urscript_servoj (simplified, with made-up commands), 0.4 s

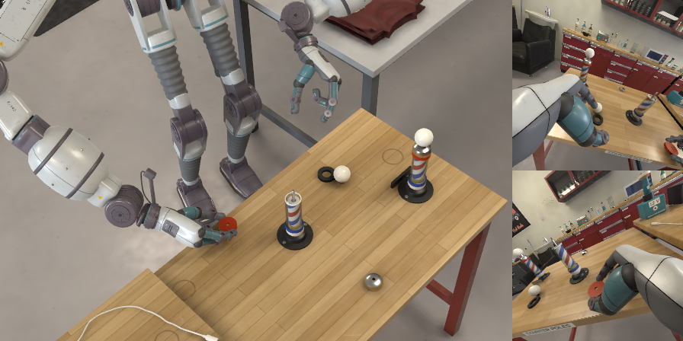R joints 61 62 -84 89 33 20 92, 640 -254 34, 7 87 -50, 100 -3 8, 25, tips 21 26 153, 22 87 154, 9 56 78. L joints 88 52 -121 134 159 75 -11, 519 81 144, 43 -64 -64, -83 -56 0, 39, tips 22 -17 154, 21 -98 155, 9 -54 93. Torso joints 485. Base. Camera 1676 -664 1565, -57 28 -77, 51 86 -6
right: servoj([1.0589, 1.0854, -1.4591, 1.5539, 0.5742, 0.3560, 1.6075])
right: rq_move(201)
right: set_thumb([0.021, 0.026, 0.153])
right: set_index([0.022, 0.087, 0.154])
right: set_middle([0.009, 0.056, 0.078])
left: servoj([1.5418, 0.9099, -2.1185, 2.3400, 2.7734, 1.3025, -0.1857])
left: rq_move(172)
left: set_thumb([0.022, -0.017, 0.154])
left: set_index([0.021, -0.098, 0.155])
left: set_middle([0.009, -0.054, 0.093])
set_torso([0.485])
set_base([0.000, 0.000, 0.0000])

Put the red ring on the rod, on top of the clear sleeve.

right: servoj([1.0065, 1.1190, -1.3642, 1.6385, 0.6399, 0.2734, 1.5484])
right: rq_move(233)
right: set_thumb([0.022, 0.036, 0.151])
right: set_index([0.023, 0.078, 0.153])
left: servoj([1.5413, 0.9104, -2.1189, 2.3410, 2.7721, 1.3034, -0.1856])
left: set_middle([0.009, -0.055, 0.092])
